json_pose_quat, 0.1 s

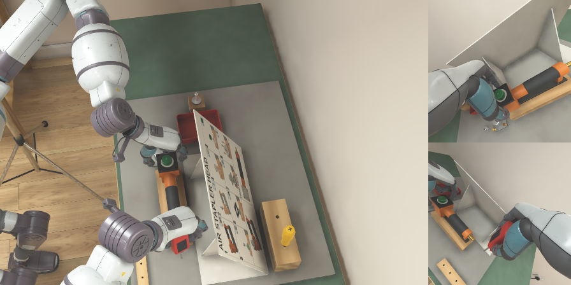R 732 -127 271, 0 1 -100, 84 54 1, 35, tips 22 29 153, 29 85 154, 5 85 154. L 670 148 152, 2 0 -100, -98 -22 -2, 46, tips 21 -13 153, 21 -103 155, 9 -54 93. Base. Camera 816 -545 1465, -1 50 -87, 100 4 2
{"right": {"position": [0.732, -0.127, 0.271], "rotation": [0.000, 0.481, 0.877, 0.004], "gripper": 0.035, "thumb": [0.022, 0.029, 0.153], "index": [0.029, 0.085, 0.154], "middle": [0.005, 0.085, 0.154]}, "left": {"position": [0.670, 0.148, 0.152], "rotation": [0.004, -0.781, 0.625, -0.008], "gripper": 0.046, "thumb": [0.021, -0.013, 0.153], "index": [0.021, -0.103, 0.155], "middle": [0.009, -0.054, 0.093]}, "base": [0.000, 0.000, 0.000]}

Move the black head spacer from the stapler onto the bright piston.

{"right": {"position": [0.731, -0.127, 0.272], "gripper": 0.021, "thumb": [0.025, 0.065, 0.140], "index": [0.029, 0.059, 0.146], "middle": [0.006, 0.073, 0.149]}, "left": {"gripper": 0.037, "thumb": [0.021, -0.019, 0.153], "index": [0.021, -0.098, 0.155]}}
